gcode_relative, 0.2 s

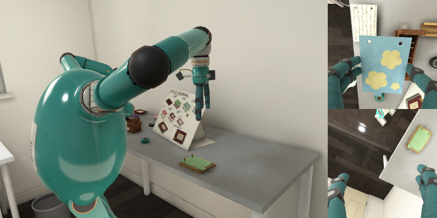R 310 -384 325, 0 0 -100, 68 73 1, 126, tips 0 -75 146, 12 74 147, -12 74 147. L 280 491 161, -4 0 -100, 96 26 -4, 83, tips 0 52 145, 12 -48 147, -12 -47 147. Base. Camera -166 -1067 539, 43 87 -24, 89 -45 -6

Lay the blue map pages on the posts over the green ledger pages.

T2 G91 G1 X12.4 Y-53.6 Z-6.7 A0.5 B-0.1 C0.4 S67.9
